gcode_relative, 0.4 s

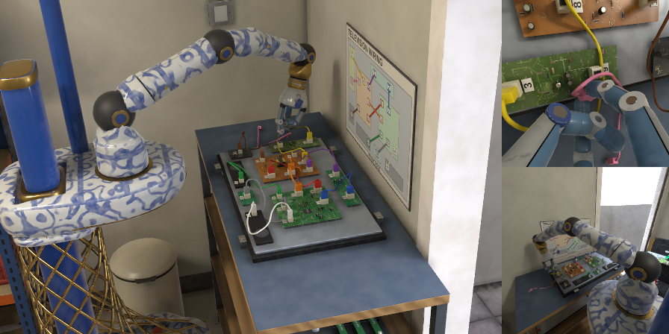R 568 173 66, -31 -19 -93, -78 61 14, 18, tips 0 28 102, 11 3 148, -12 3 149. Base. Camera 107 -1742 1053, 15 86 -49, 98 -21 -6

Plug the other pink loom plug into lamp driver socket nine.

G91 G1 X1.0 Y-1.8 Z17.4 A-5.9 B-12.4 C8.0 S3.6
